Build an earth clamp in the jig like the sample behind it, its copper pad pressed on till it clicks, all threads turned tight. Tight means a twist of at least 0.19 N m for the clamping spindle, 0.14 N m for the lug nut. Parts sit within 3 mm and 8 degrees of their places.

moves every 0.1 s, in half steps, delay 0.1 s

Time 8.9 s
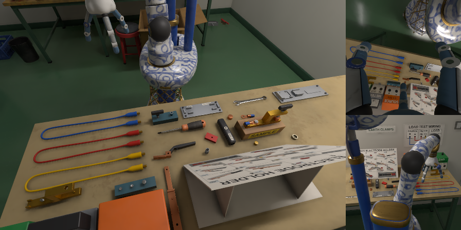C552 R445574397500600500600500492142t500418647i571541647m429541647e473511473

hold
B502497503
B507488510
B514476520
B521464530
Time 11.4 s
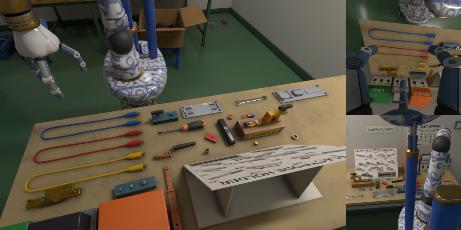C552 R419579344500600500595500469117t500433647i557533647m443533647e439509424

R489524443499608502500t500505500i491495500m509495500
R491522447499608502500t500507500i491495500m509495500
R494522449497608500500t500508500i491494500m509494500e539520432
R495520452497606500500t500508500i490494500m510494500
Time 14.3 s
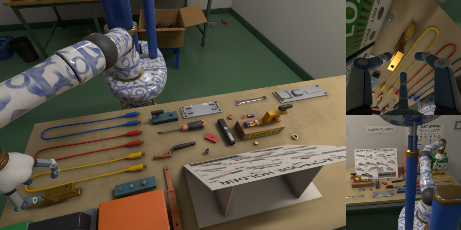C552 R409619282500600500474500596058t500463646i532518647m468518647e452562351

R502526504498502499500
R503538502
R503544502499502502500
R503542502e518520494
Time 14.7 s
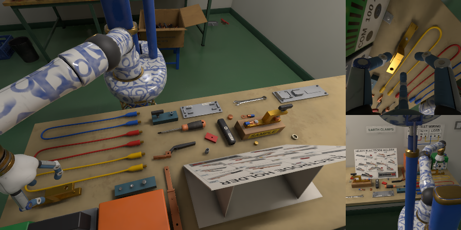C552 R410623282501600500474500597058t500463646i532518647m468518647e454562350

R502532501
R500516500
R500504500
hold
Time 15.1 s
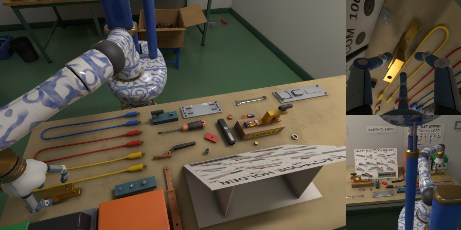C552 R410630282500600500475500597058t500463646i532518647m468518647e457566350

hold
Rt500504500i496498500m504497500
hold
Rt500504500i496498500m505497500
Rt500504500i496498500m505498500
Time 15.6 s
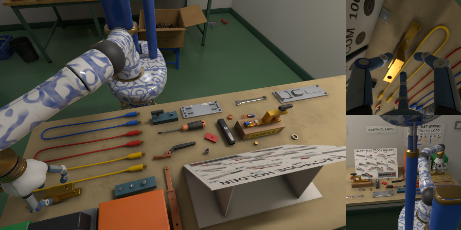C552 R410630282500600500475500597052t500466646i530517647m470517647e457566350

Rt500504500i496498500m505498500
Rt500504500i496498500m505498500
Rt500504500i496498500m504497500
Rt500499500i496498500m504497500
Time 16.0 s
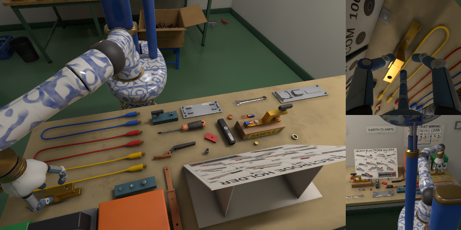C552 R410630282500600500475500597042t500470646i525515646m476514647e457565350

Ri496498500m504497500
Ri496498500m505497500
Ri496497500m505498500
Ri496497500m505497500
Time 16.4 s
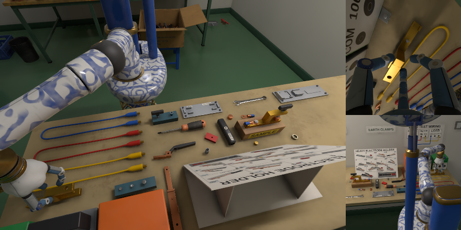C552 R410630282500600500475500597036t500469647i521512647m480511647e457565350

Ri496497500m505497500
Ri496498500m505497500
Ri496498500m505497500
Ri496498500m505497500
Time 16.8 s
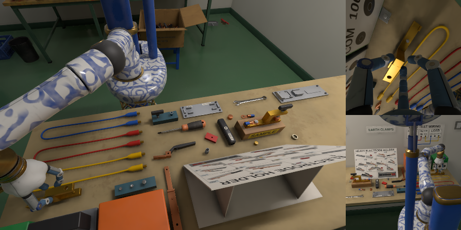C552 R410630282500600500475500597028t500469646i516509647m486508647e457565350

Ri496498500m505497500
Ri496498500m505497500
Ri495497500
Ri495497500m500500499
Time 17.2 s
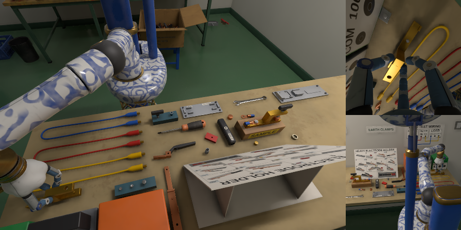C552 R410630282500600500475500597021t500469646i512507647m491505648e457565350

Ri495497500
Ri497498500
Rt500510497i488493492m514491492
Rt500520493i478486482m525485482
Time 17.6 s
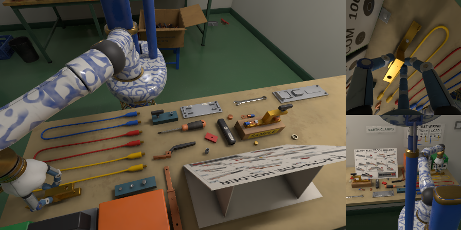C552 R410630282500600500475500597018t500469646i508505648m491506647e457565350

Rt500527488i471482473m532481473
Ri472484474
R500494500i472484474
R500488500t500526488
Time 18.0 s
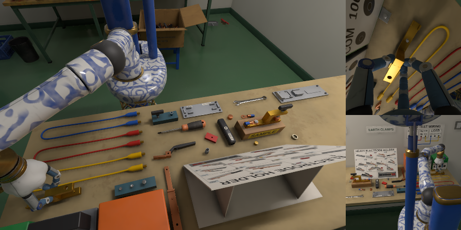C552 R410630282500600500475500597011t500471646i506503646m496503645e457566350

R500474500
R499460502
R499454502
R500462500
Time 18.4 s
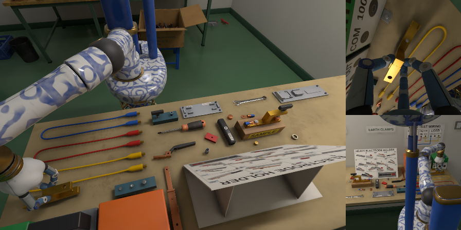C552 R410626282500600500475500597011t500471646i506503646m496504645e456564350

R500476500
hold
hold
R500496500
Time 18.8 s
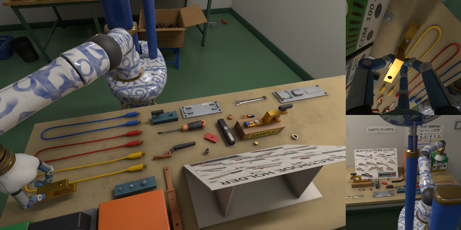C552 R410622282500600500475500597011t500471646i506503646m496504645e455562351

hold
hold
R500484500
R502468501
R507444508498500499500
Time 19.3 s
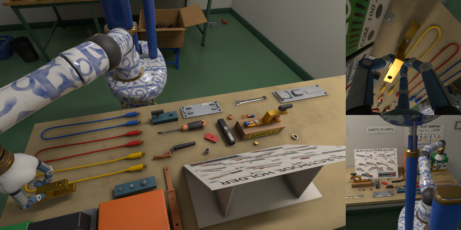C552 R410620282500600500475500597011t500471646i506503646m496504645e454562351

R520430516498498499500
R547432535500486500500e547458527
R570446551500472500500i471484474
R587460561500460500500
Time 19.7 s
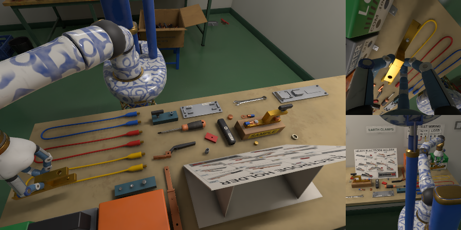C552 R417608287500600499468501595011t500471646i506503646m496504645e458555355

R592470568501450498500
R593476569501440498500
R593478569501432498500e566450581
R595480571503424500500e556452583
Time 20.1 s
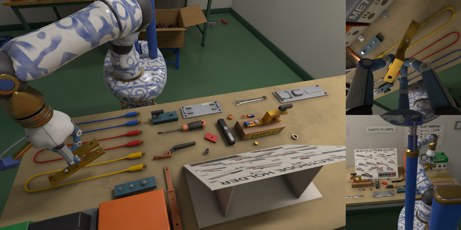C552 R436602300501600499435502576011t500471646i506503646m496504645e476543369

R598484570503418500500
R598486570503414500500
R596490569503410500500
R594492568503406500500
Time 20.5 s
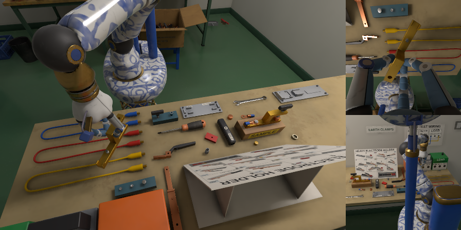C552 R456600315501600500404501526011t500471646i506503646m496504645e486532388

R598494570504404501500
R596494569504404501500e493468576
R599496569504404501500
R597498567503408500500
